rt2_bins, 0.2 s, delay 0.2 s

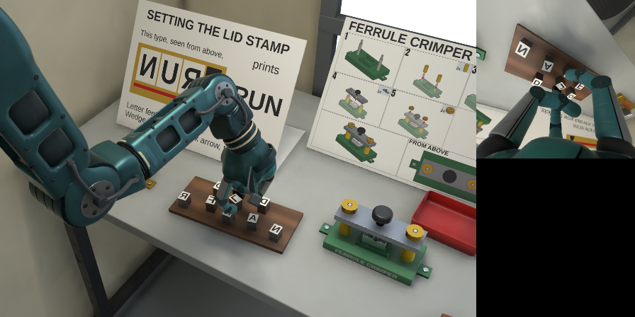R 450 -74 73, 7 11 -99, -17 98 10, 40, tips 0 30 107, 24 14 153, -24 14 152. Camera -122 -456 779, 62 43 -66, 56 -83 -1

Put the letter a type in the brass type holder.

0 128 123 122 132 133 132 185 128 128 128 128 128 128 128 128 128
